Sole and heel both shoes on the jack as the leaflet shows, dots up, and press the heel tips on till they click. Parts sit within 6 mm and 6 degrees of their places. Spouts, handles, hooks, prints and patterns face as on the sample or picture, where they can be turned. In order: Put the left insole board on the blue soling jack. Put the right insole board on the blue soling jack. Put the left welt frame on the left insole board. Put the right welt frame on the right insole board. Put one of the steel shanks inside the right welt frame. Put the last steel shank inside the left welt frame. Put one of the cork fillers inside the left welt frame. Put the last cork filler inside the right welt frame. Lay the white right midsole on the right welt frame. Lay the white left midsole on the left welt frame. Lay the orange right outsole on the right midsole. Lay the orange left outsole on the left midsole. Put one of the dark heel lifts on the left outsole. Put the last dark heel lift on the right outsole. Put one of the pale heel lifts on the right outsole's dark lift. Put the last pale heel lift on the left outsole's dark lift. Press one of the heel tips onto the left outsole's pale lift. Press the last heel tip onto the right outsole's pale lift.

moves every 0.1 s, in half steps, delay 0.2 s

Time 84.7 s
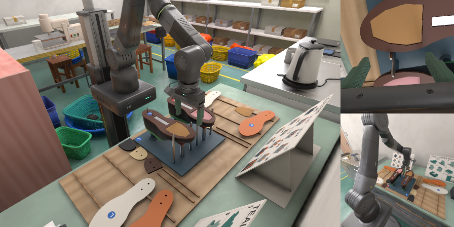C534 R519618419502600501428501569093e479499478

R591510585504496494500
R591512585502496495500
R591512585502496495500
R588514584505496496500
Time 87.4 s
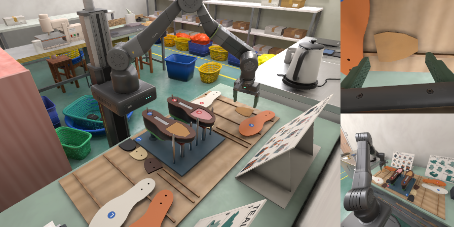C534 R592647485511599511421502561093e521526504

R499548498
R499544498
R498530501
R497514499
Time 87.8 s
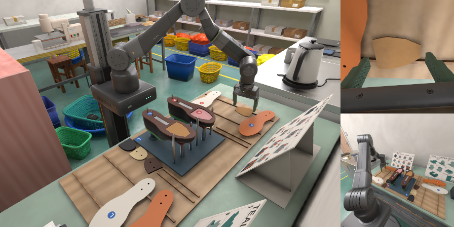C534 R592655484511599511421502561093e525532503

hold
hold
hold
R498498501502500499497
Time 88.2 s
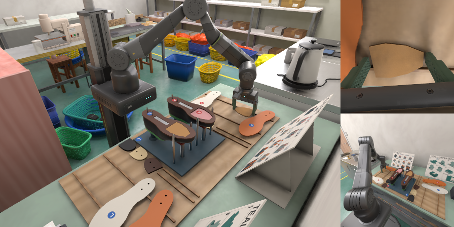C534 R592658484511599511421502561093e525533503

R498498501502500499496
R498498501500500500500
R498496501500500500497
hold
R497498499500500500497
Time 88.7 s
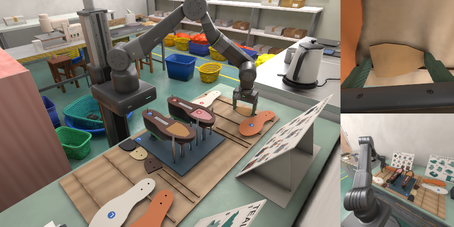C534 R592658484511599512421502561086e525533503

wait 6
R496500501
hold
hold
hold
R498484501
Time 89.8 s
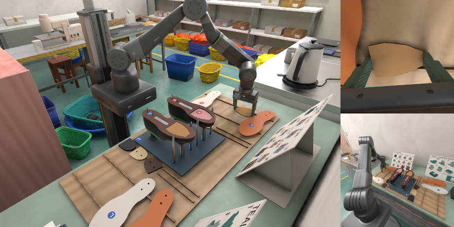C534 R592658484511599512421502561084e525533503

R496464500500504500500
R491432493500514500500
R481408484498524501500
R470398473498542501500
R458402465499560503500
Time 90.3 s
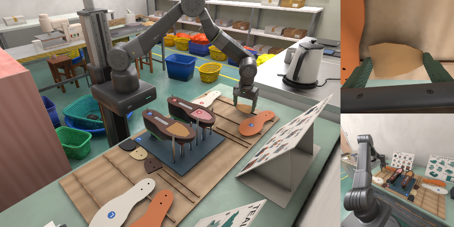C534 R591648484512599511425502566084e519524503

R452414459499570503500
R448428456500574504500
R448444456500576504500
R448454454500578504500
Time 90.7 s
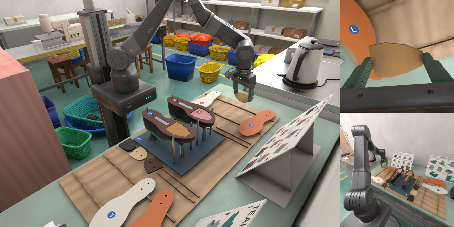C534 R582629476514599504461502592084e507511502

R446462455500578504500
R446466455500578504500
R446470455501578504500
R446474455501578504500
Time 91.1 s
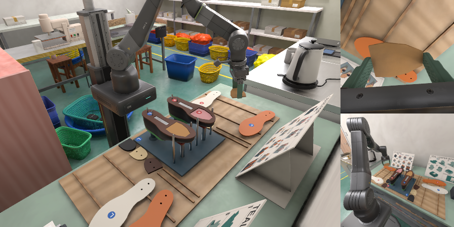C534 R571620466511599497517501599084e498504501

R446480455503580503500
R445484457503580503500
R445486457503578503500
R445486459503578501500
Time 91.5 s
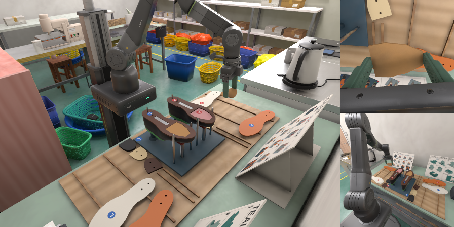C534 R560615456505600494569501572084e492501497

R445492459503578501500
R447494458503578501500
R447496458504578500500
R447500458504578500500
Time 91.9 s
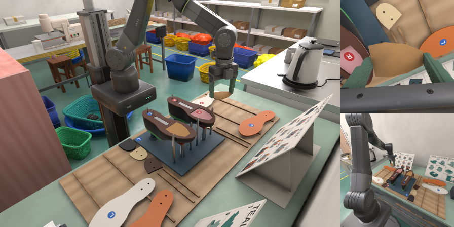C534 R549613447501600495597500523084e487499493

R445506459504578499500
R448510460502576499500
R451514461502572499500
R459520467502562499500
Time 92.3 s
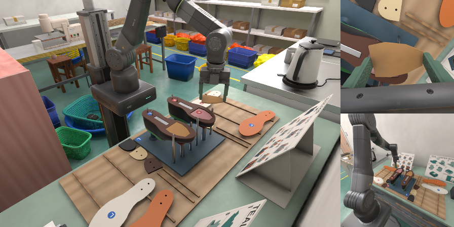C534 R538614438499600498594500466084e484498488

R470524477501544497500
R482524488499524498500
R492514497500510500500
hold
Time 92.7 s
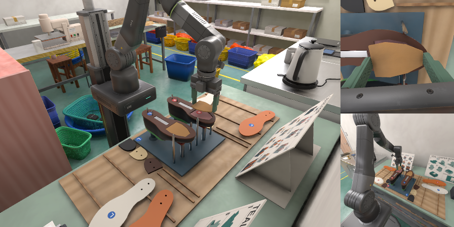C534 R530618432500600500573500432084e483499484

hold
hold
R498498501
R498502501
R498512501
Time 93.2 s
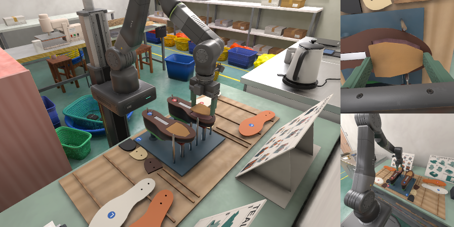C534 R530619432499600500571500430084e483499483

R498518501
R498520501
R498518501
R498512501
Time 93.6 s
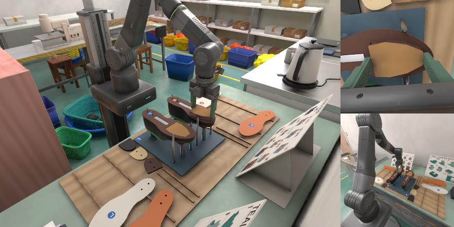C534 R530623432499600500571500430084e485501482

R498504501
hold
R498500501500502500500
hold
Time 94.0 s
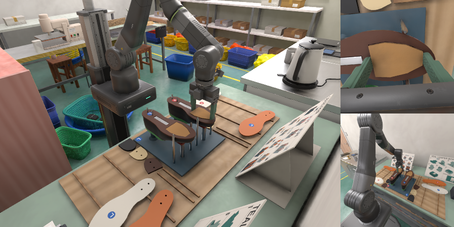C534 R530624432500600500571500430084e486501482

hold
R498500501500500500509
hold
hold
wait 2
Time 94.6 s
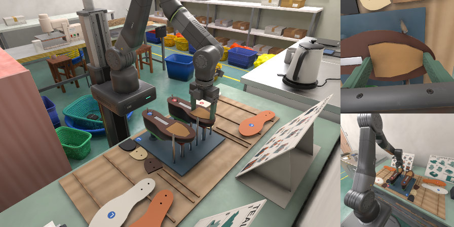C534 R530624432500600500571500429088e486501482

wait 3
R497488503
R498472507
R504458522
R510454543500498500500
